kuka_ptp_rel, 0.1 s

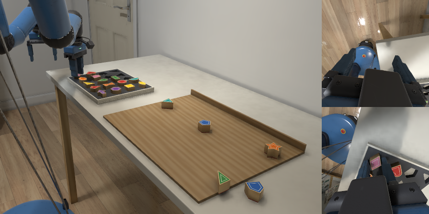R joints -53 29 66 0 -95 -63, 396 210 46, 0 0 -100, 90 44 0, 32. L joints 40 2 109 0 -111 20, 355 447 68, 0 0 -100, 87 -50 0, 94. Torso joints 710. Base. Camera -227 -974 462, 63 66 -41, 73 -68 2

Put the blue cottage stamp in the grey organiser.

R: PTP_REL {A1 0.35, A2 -0.88, A3 2.77, A4 0.01, A5 -1.84, A6 0.16}
